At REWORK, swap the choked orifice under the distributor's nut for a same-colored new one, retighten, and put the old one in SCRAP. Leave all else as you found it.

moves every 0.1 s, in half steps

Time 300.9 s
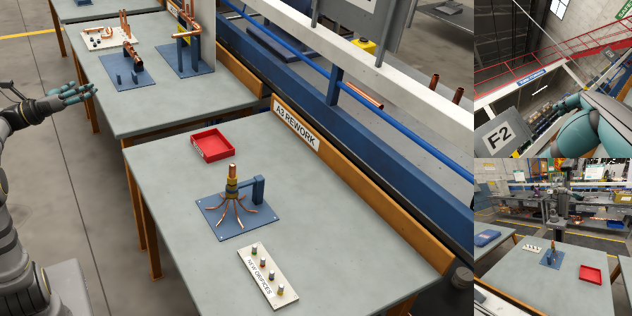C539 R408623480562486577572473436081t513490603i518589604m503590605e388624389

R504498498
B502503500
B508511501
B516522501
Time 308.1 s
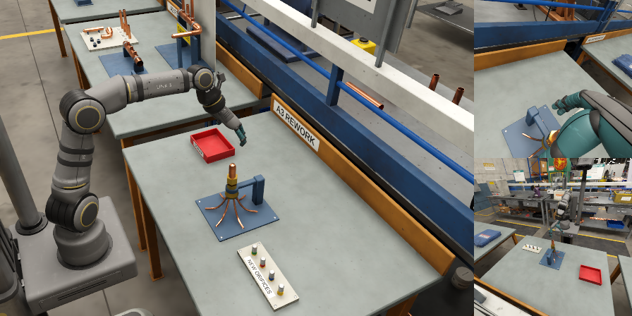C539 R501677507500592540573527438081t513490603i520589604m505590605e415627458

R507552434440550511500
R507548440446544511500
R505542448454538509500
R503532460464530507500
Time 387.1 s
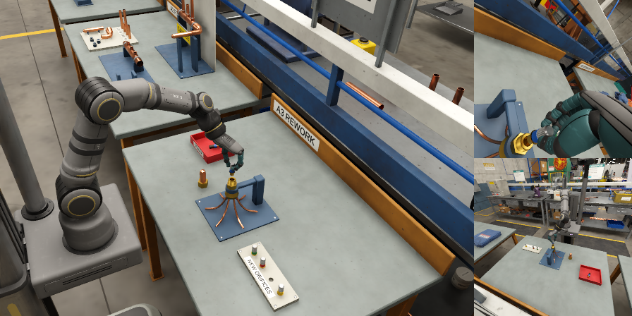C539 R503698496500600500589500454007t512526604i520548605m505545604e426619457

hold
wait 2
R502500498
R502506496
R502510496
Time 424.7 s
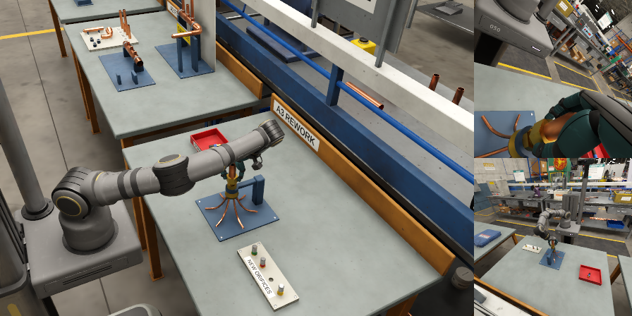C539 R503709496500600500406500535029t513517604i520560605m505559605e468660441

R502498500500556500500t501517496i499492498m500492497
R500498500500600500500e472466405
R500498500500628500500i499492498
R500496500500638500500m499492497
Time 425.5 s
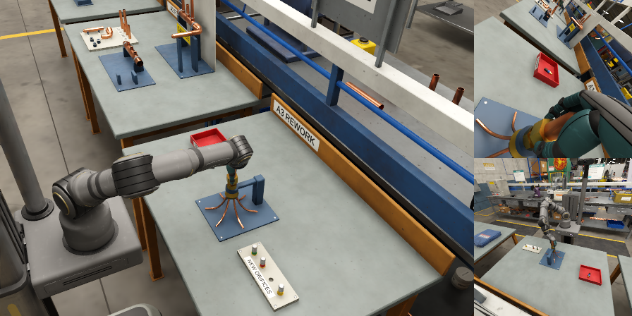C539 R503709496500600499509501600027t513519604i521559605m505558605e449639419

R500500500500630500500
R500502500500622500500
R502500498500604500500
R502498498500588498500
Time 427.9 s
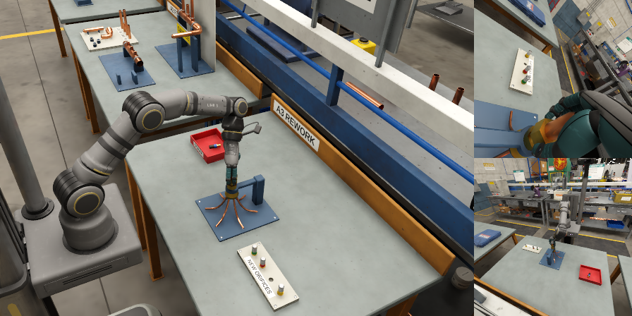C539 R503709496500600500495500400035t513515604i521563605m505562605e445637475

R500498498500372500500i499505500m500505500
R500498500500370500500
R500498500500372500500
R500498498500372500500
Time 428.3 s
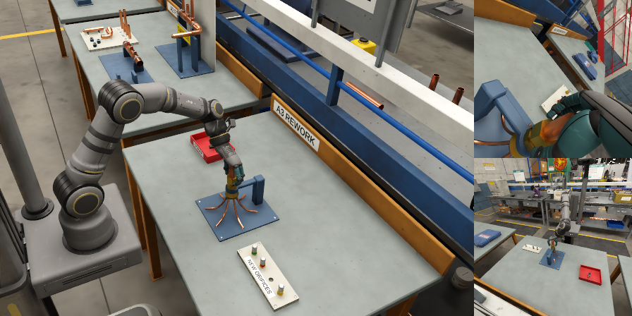C539 R503709496500600500566500425043t513511604i520568605m505567605e434625466

R500500498500372500500
R500500498500370500500
R500500500502374500500
R500498500502390500500
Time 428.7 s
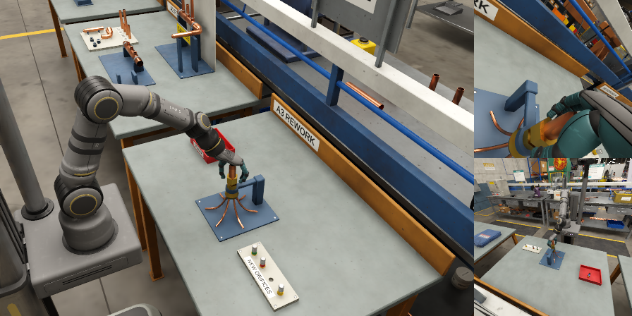C539 R503709496499600499600501493044t513511604i520568605m505567605e425618456

R500500500502410500500
R502500500502424500500
R504500500502428500500
R504500500500426500500
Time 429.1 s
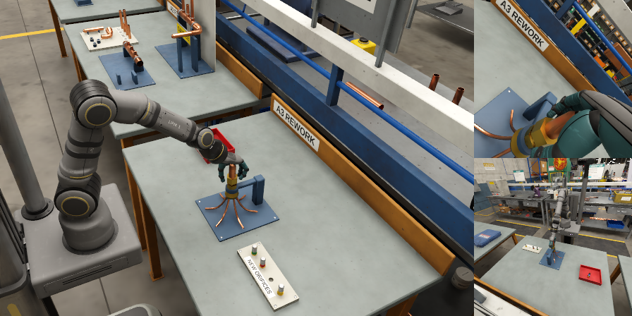C539 R503709496499600500590501543044t513511604i520568605m505567605e426618449

R504498500500424500500
R502498500502420500500e560532407
R502496500504404500500
R502496500504388500500
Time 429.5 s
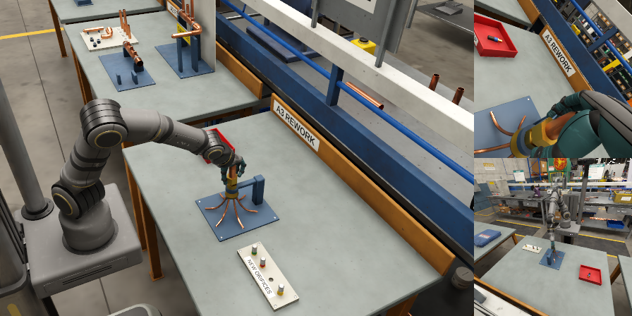C539 R503709496500600499560501580044t513511604i520568605m505567605e435622434

R504496500502374500500
R504498498502370500500t500504500i500497500m500497500
R502500498500370500500t500506500i500495500m500495500
R502502498500378500500t500506500i500495500m500495500
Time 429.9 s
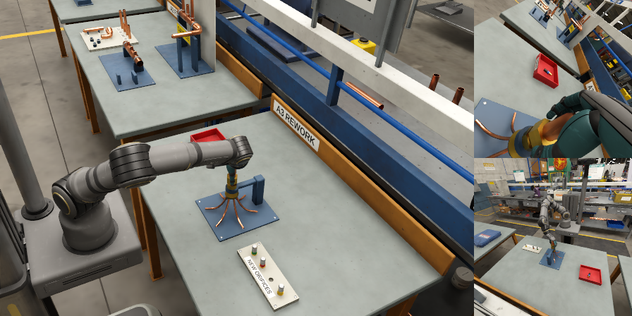C539 R503709496500600500498500600041t513513604i520566605m505566605e452639422

R500502498500414500500t500505500i500495500m501495500
Rt500504500i500495500m501495500
Rt500504500i500495500m500495500
Rt500499500i500499500m500499500
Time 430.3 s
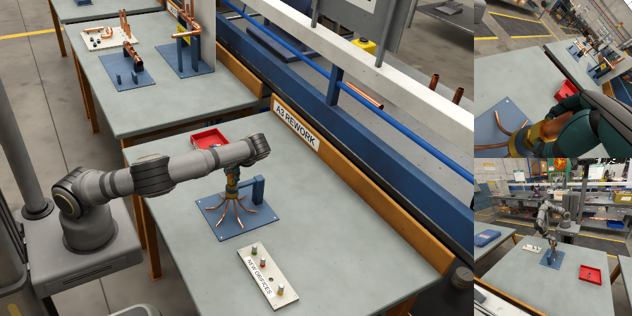C539 R503709496500600501453500588030t513518605i520560606m506560606e459647425

Rt500506499i500497499m500497499
R500500500500506500500t501512497i499494498m500494497
R500500500500542500500t501517496i499492498m500492497
R500498500500584500500
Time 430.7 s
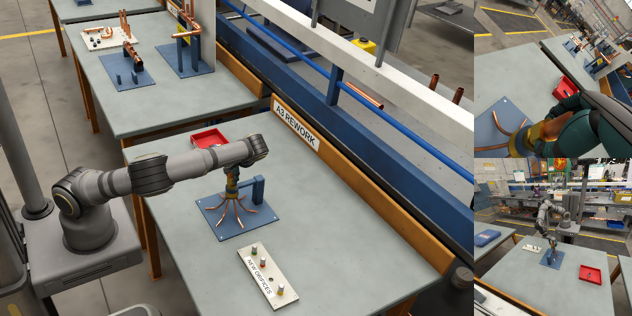C539 R503709496500600500464500593027t513519604i520559605m506559605e458646425

R500498500500616500500i499492499m499492498
R500498500500628500500t502516496
R500500500500630500500
R500502500500628500500
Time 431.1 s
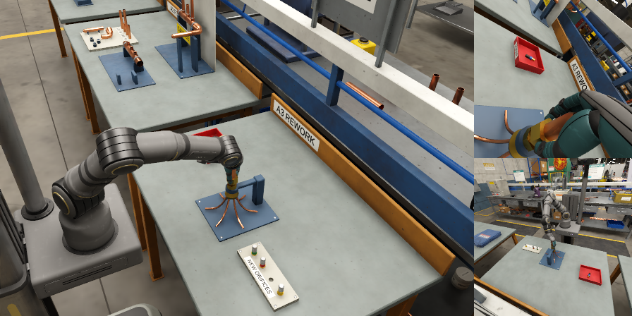C539 R503709496500600500529500596027t512519604i520559605m505559605e444630425

R500502498500612500500
R500500498500596500500
R500500498500584500500e436466597
R500500500500578500500
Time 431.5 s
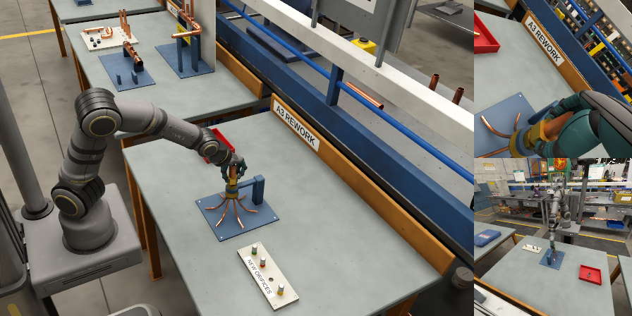C539 R503709496500600500583500556027t512520604i520559606m505560605e429619443

R500500500498574500500
R500500500498572500500
R500500500498576500500e489502540
R500500498498594500500
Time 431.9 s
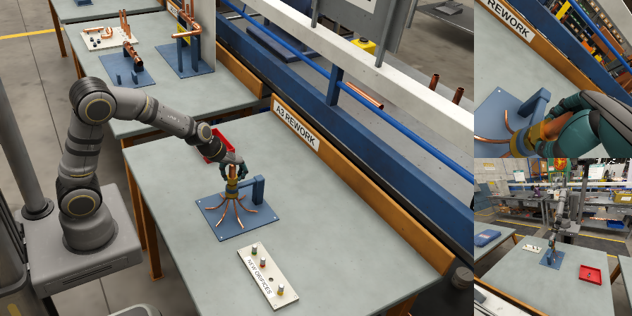C539 R503709496499600501599501514027t512520604i520559606m505560605e424617453

R502500498498610500500
R502498500496612498500
R502498500496602498500
R500498500496584500500
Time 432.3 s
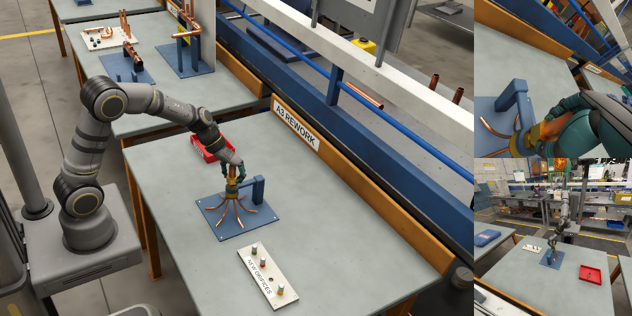C539 R503709496500600501588500452027t511520604i520559606m505560606e428620461

R500500500498572500500
R500500498498564500500
R502498500500562500500t506516496m500492497
R502498500500562500500
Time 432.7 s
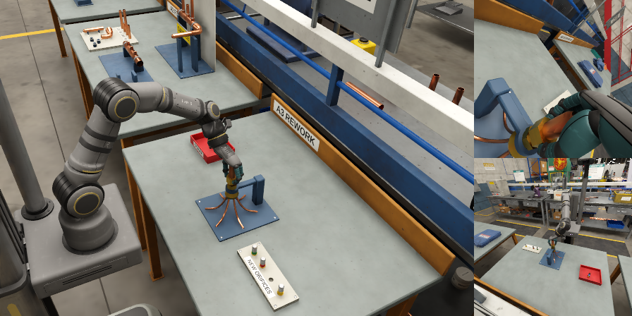C539 R503709496500600500563500422025t508521604i520558606m505557605e433625467

R502498502500562500500t510515496i499492498m500494498
R502498502500562500500
R504498502500558500500
R504498502500540500500t512515496i497491497
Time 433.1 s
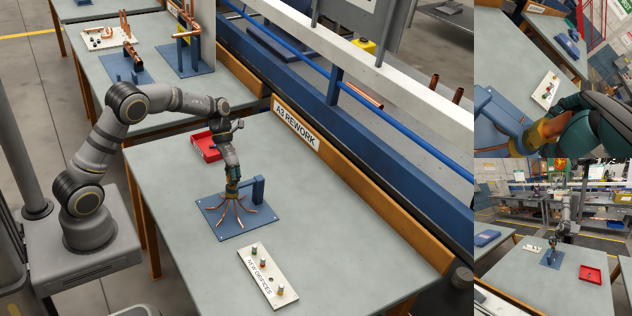C539 R503709496500600500532500405024t506521604i521558606m505557605e437630472

Rt514515496
hold
R504498500
hold
R502500500
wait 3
R502500500500500500500
hold
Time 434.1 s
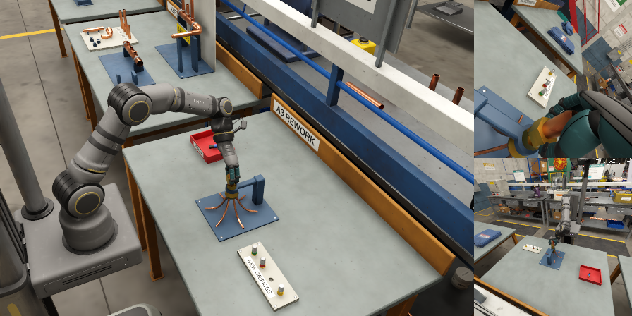C539 R503709496500600500527500404024t507521604i521559605m505557605e439631473

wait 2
Rt513514497m500495499
Rt506506499i499496499m500498499
Rt500499500i500501500m500501500
Rt500499500i500501500
Rt501498500i500502500m500502500
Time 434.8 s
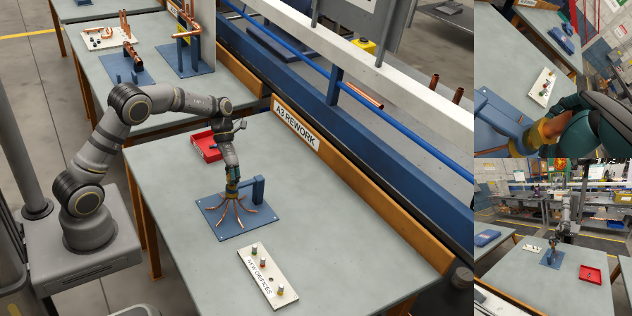C539 R503709496501600500528499404028t506520604i521561605m505559605e439631473

Rt501498500i500502500m500502500
R500500498t501496500i500504500m500504500
Rt504489500i499509500m500509500
Rt505490501i499507500m500509500
Rt504493501
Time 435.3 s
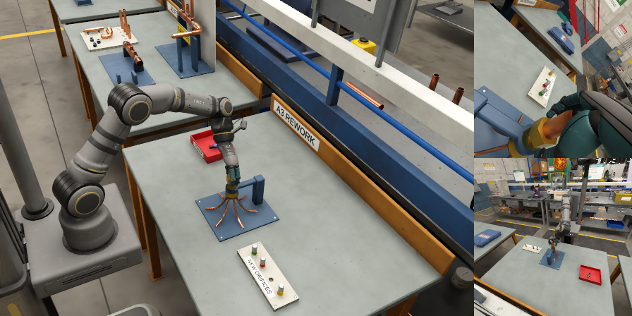C539 R503709496500600500527500404044t509511604i520569605m505567605e439631473

Rt503498500
Rt502500500i500501500
Rm500501500
R502486500
R504466500500502502500
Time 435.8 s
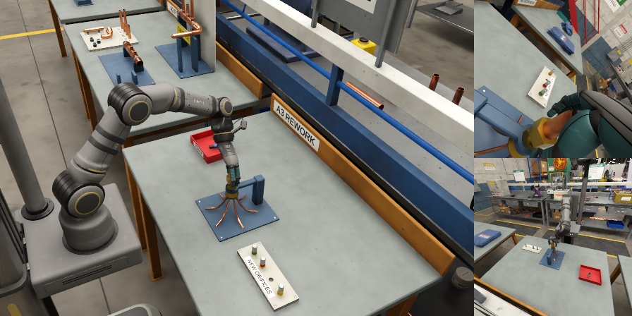C539 R503709496500600500527500404049t512509604i520570605m505570605e439631473

R504440500
R504422500
R496404504502504492500
R488394510502508482500
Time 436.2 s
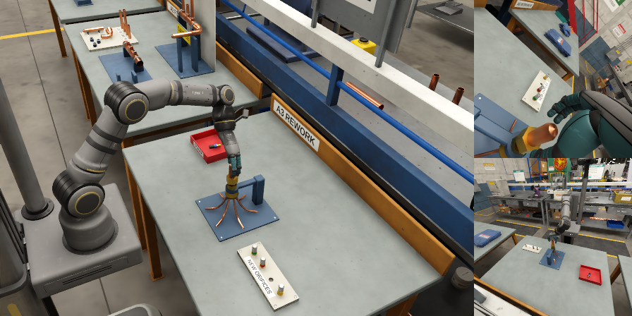C539 R503697496501600500526500403049t513509604i520570605m505570605e436629471

R472398523505516464500
R459416533505522446500
R451434541507528436500
R451444543507528434500
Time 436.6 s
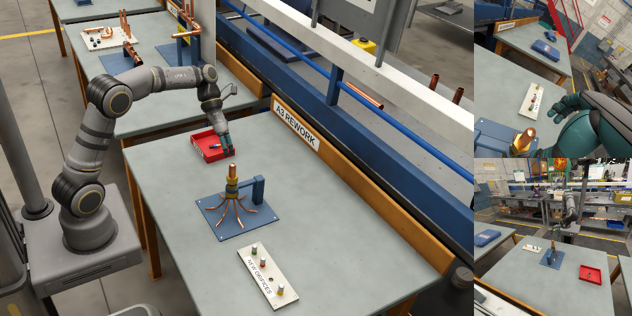C539 R498681501528596501514497401049t513509604i520570605m505570605e427623469

R457452539507526442500
R465460533507522450500
R473470525505518460500
R480476520503514470500
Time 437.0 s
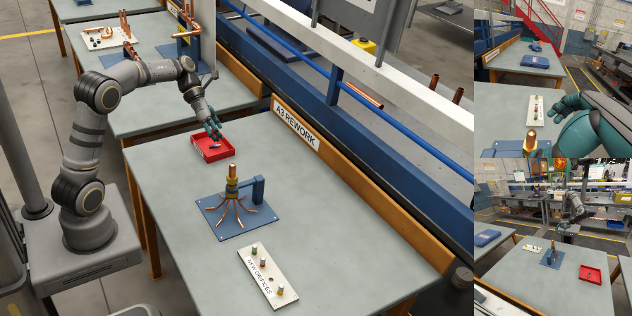C539 R492673508557582499499499400049t513509604i520570605m505570605e421621470

R486484512502508480500
hold
hold
hold
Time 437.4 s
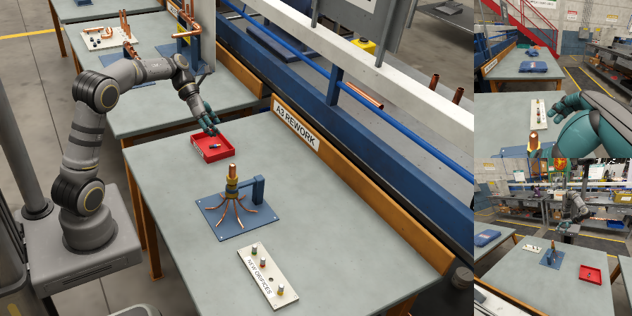C539 R490671509565576497496500400049t513509604i520570605m505570605e420622471

hold
hold
hold
hold
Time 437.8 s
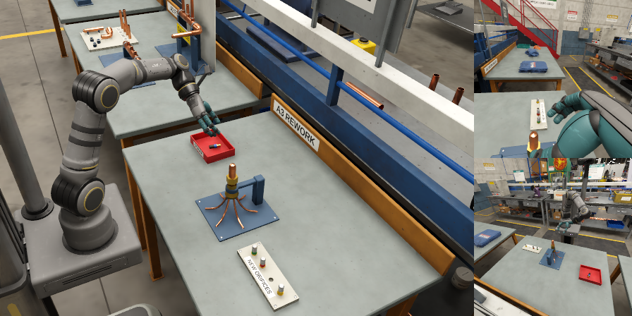C539 R490671509564576497496500400049t513509604i520570605m505570605e420622471

hold
hold
hold
hold
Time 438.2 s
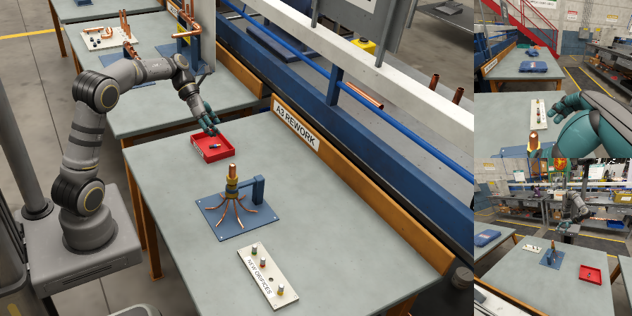C539 R490671509564576497496500400049t513509604i520570605m505570605e420622471

done
